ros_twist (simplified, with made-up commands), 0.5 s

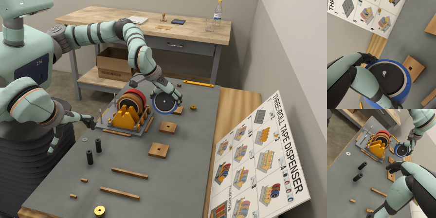R 476 -278 175, 0 0 -100, 32 95 -1, 81, tips 13 -27 94, 18 105 94, 3 106 95. L 643 75 133, -9 35 -93, -100 0 10, 81, tips 12 11 102, 18 -98 98, 4 -97 102. Base. Camera 820 -727 621, -18 82 -54, 97 25 5

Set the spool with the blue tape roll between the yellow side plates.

right_twist: {linear: {x: 0.000, y: 0.000, z: 0.000}, angular: {x: 0.00, y: 0.00, z: 0.00}}
right_gripper: {position: 0.081}
right_thumb: {thumb_x: 0.000, thumb_y: 0.000, thumb_z: 0.000}
right_index: {index_x: 0.000, index_y: 0.000, index_z: 0.000}
right_middle: {middle_x: 0.000, middle_y: 0.000, middle_z: 0.000}
left_twist: {linear: {x: -0.017, y: -0.086, z: 0.038}, angular: {x: 0.71, y: 0.05, z: -0.05}}
left_gripper: {position: 0.080}
left_thumb: {thumb_x: 0.000, thumb_y: 0.000, thumb_z: 0.000}
left_index: {index_x: 0.000, index_y: 0.000, index_z: 0.000}
left_middle: {middle_x: 0.000, middle_y: 0.000, middle_z: 0.000}
cmd_vel: {linear: {x: 0.000, y: 0.000}, angular: {z: 0.000}}
